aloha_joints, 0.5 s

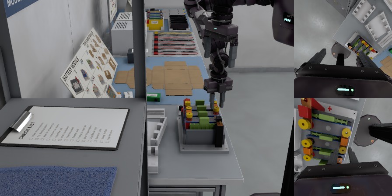R joints 72 48 -103 116 -71 -22 81, 349 -176 151, 0 0 -100, -96 28 0, 32. L joints 121 5 -111 79 -79 34 161, 511 -6 439, 0 0 -100, 0 -100 0, 110. Torso joints 916. Base. Camera 1296 849 829, -46 -78 -42, -86 51 -2
[2.119, 0.083, -1.945, 1.371, -1.373, 0.595, 2.814, 1.00, 1.257, 0.846, -1.800, 2.018, -1.231, -0.385, 1.410, 0.29, 0.916, 0.000, 0.000, 0.000]

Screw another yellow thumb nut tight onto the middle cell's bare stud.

[2.119, 0.083, -1.944, 1.371, -1.372, 0.595, 2.814, 1.00, 1.240, 0.837, -1.812, 2.000, -1.208, -0.405, 1.356, 0.14, 0.916, 0.000, 0.000, 0.000]
